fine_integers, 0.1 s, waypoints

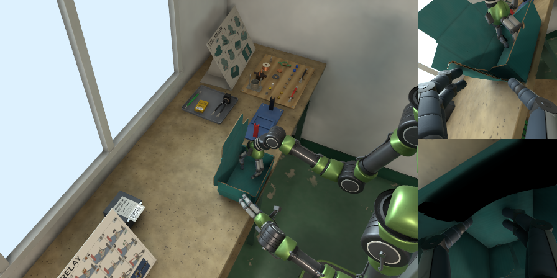R 613 -164 822, 5 34 -94, -96 29 6, 52, tips 0 -35 145, 12 33 147, -12 34 147. L 519 37 899, 80 -57 -20, -47 -37 -80, 76, tips 0 46 145, 12 -51 146, -12 -45 147. Base. Camera 249 864 2243, 32 -58 -75, -88 -48 0
61290,-16359,82217,-16987,23164,3683,5158,0,-3484,14530,1151,3333,14660,-1152,3435,14678,51942,3664,89896,-16038,16191,-18366,7637,0,4565,14544,1152,-5112,14597,-1151,-4451,14700,0,0,0

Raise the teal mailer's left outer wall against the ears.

61126,-16347,81119,-17035,23278,3902,5888,0,-4162,14632,1151,3457,14688,-1151,3473,14683,52454,3986,89385,-13806,17738,-18662,7582,0,4580,14558,1151,-4861,14649,-1151,-4502,14710,-33,30,-3
